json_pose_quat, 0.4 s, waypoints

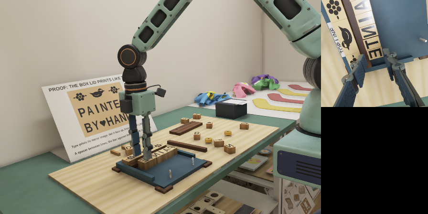R 456 251 76, 0 0 -100, -100 1 0, 37. Base. Camera -134 728 379, 70 -68 -22, -71 -70 -8
{"arm": {"position": [0.456, 0.251, 0.076], "rotation": [0.002, -0.703, 0.711, 0.000], "gripper": 0.037}, "base": [0.000, 0.000, 0.000]}

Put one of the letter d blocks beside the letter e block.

{"arm": {"position": [0.590, 0.194, 0.075], "rotation": [0.002, -0.538, 0.843, -0.001], "gripper": 0.048}}
